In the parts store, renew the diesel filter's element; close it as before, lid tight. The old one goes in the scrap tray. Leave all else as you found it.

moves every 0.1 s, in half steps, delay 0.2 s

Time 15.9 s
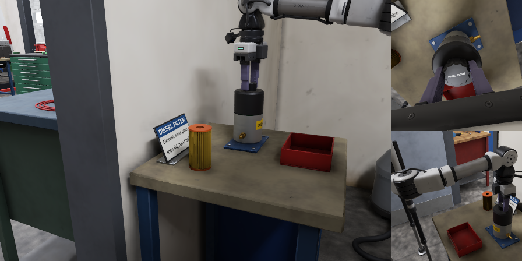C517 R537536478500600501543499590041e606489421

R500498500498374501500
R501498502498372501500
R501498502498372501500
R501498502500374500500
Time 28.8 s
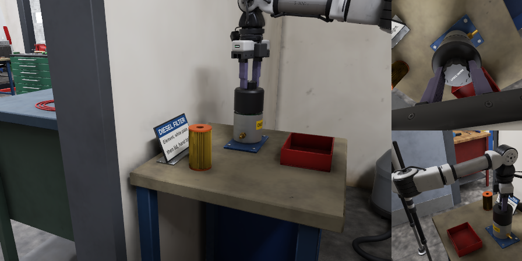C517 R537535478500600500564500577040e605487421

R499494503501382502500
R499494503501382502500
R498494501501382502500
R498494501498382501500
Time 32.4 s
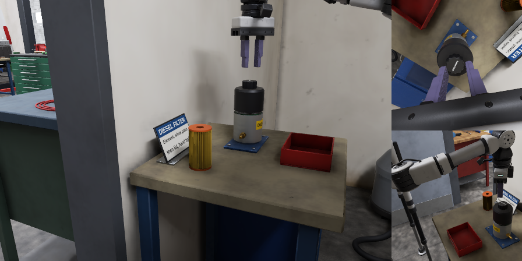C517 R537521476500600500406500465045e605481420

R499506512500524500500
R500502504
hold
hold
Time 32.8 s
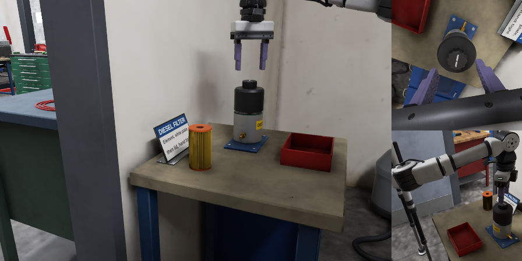C517 R537523478500600500402500482062e603482420

R500530500
R500558500500500500489
R500566500
R500548500
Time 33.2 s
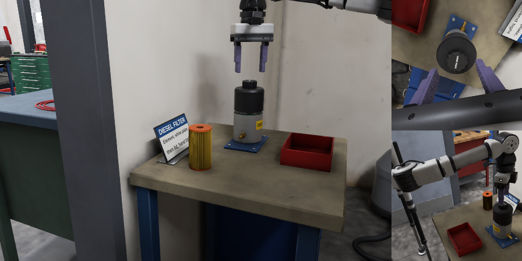C517 R537530478500600500402500482062e604485420

R500526500
R500508500
hold
R500500500500500500460
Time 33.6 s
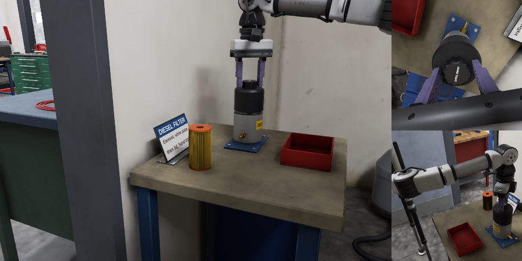C517 R537535478500600500402500482051e605488421

R500500500500500500460
R500500500500500500460
R500500500500500500490
R500500500500498500490
R500498500500484500490
R500498500500470500500
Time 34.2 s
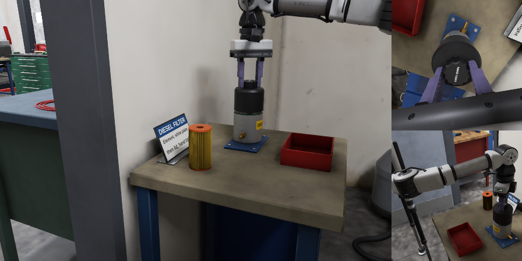C517 R537535478500600500402500482041e605488421

R502496499500462500500
R502496499500456500500
R502496499500456500500
R500494500500458500500
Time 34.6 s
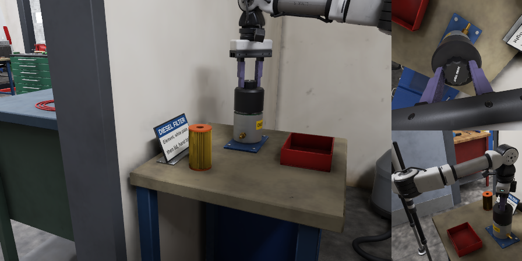C517 R537535478500600500407500463041e605488421

R502494499500468500500
hold
R502496499
hold
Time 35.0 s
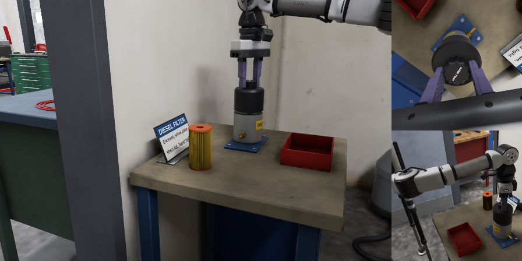C517 R537534478500600500418500443041e605488421

R498496501
R500468500
R500438500
R499416498
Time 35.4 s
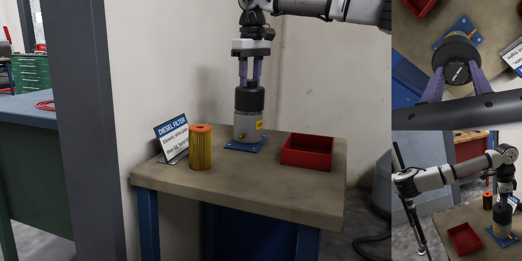C517 R537533478500600500418500443041e604487420

R499416494
R498442470
R498478443
R497514419
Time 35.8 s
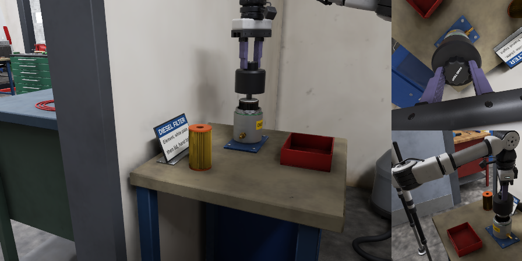C517 R537517477500600500418500443041e603479419

R498534407
R497554405
R496566412
R497578423
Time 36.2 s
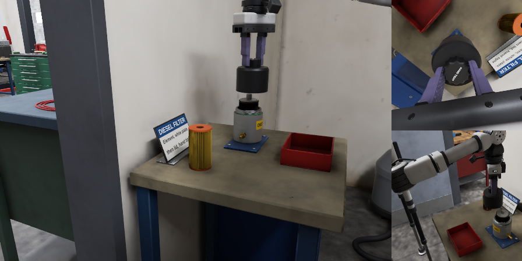C517 R536521461500600500418500443041e615481419

R495586433
R497594445e518554504
R499600458
R500602473
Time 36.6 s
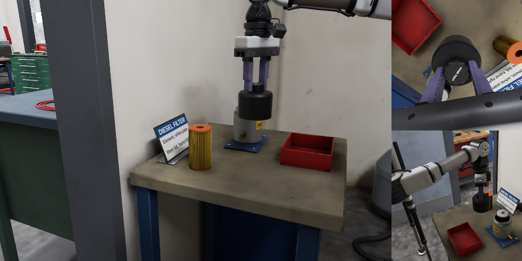C517 R535537446500600500418500443041e621490420

R499596485
R498576492
R498550496500500500513
R500524500
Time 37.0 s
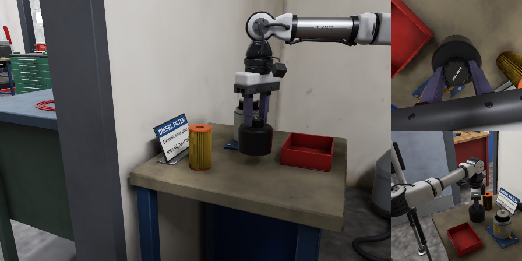C517 R535557441500600500418500443041e622500420

hold
hold
hold
hold
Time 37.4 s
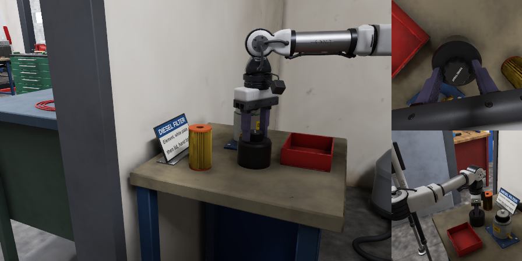C517 R534562440500600500418500443054e622501420

R500464500
R500428504500500500486
R502406526
R501408551
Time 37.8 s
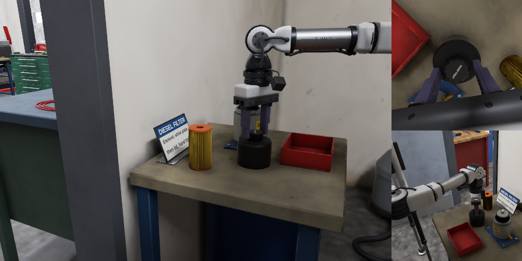C517 R534555441500600500418500443054e622498420

R502418575
R505430589
R506442600
R506454605
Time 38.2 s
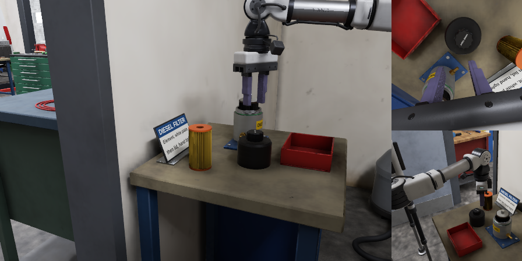C517 R535538454500600499418500443040e618489420

R504470601
R504490592
R502526562
R501556529503500501484
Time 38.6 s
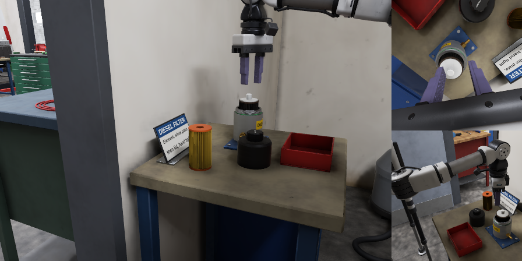C517 R536531475500600499418499443040e607486420

R499566507
R501554502
R500532500
hold
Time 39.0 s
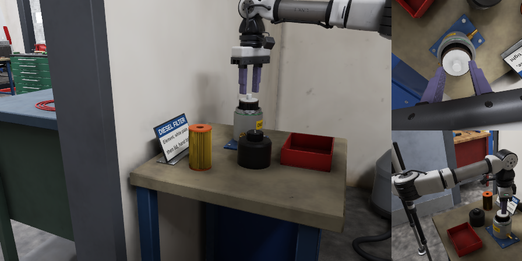C517 R537542478500600500418500443033e606492421

hold
R500500500500500500476
hold
hold
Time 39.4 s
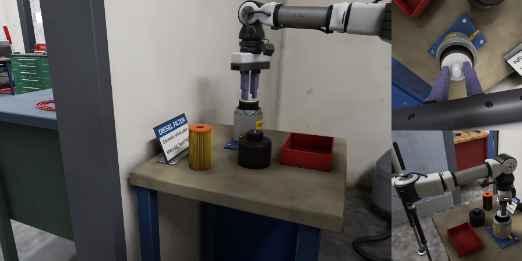C517 R537543478500600500418500443015e606492421

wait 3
R499466498
R491434491
R470426468
R447446444
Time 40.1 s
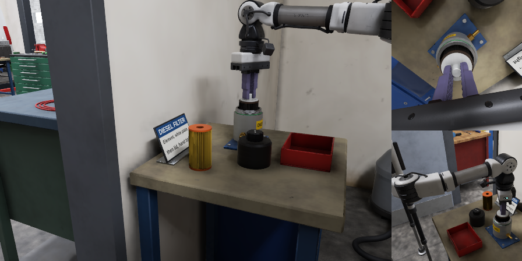C517 R536539478499600500418500443014e606489421

R428472424
R422494416
R418512414
R419522416
